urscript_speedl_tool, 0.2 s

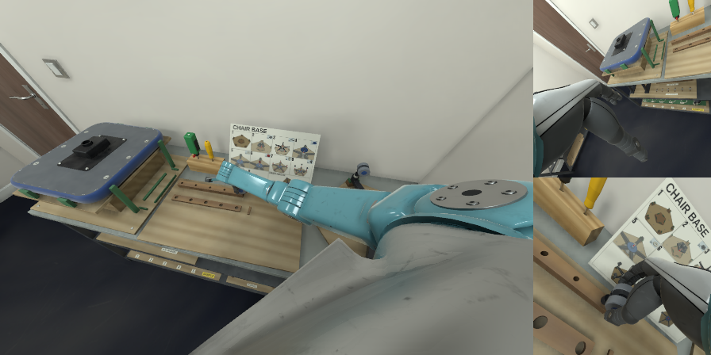R -125 633 520, -1 100 0, 19 0 98, 56, tips 15 11 124, 21 82 125, 4 82 125. L -538 372 -36, 0 100 0, 56 0 -83, 96, tips 15 12 123, 21 -106 124, 4 -106 125. Base. Head -34 48. Camera 721, 0 74 67, 100 0 0

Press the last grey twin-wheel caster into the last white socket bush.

speedl(in_tool([0.000, 0.000, 0.000, 0.00, 0.00, 0.00]), a=5) # right
rq_move(152) # right
set_thumb([0.002, 0.057, 0.000]) # right
set_index([0.000, -0.054, 0.000]) # right
set_middle([0.000, -0.053, 0.004]) # right
speedl(in_tool([0.000, 0.000, 0.000, 0.00, 0.00, 0.00]), a=5) # left
rq_move(0) # left
set_thumb([0.000, 0.000, 0.000]) # left
set_index([0.000, 0.000, 0.000]) # left
set_middle([0.000, 0.000, 0.000]) # left
set_base([0.000, 0.000, 0.00])
set_head([0.00, 0.00])
